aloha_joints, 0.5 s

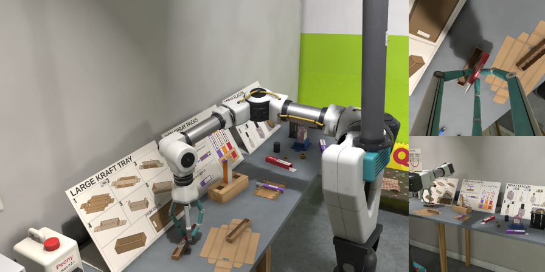R joints 103 -5 -105 74 -78 78 60, 471 207 852, -1 -1 -100, -96 -29 1, 18, tips 0 -16 200, 13 8 199, -13 8 199. Torso joints 285. Base. Camera -247 899 1621, 62 -68 -39, -76 -65 -5
[1.796, -0.085, -1.828, 1.300, -1.365, 1.361, 1.047, 0.10, 0.000, -0.016, 0.200, 0.013, 0.008, 0.199, -0.013, 0.008, 0.199, 0.285, 0.000, 0.000, 0.000]

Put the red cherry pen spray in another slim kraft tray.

[1.793, -0.095, -1.823, 1.292, -1.374, 1.354, 1.024, 0.02, 0.000, -0.012, 0.199, 0.011, 0.004, 0.198, -0.011, 0.005, 0.198, 0.284, 0.000, 0.000, 0.000]
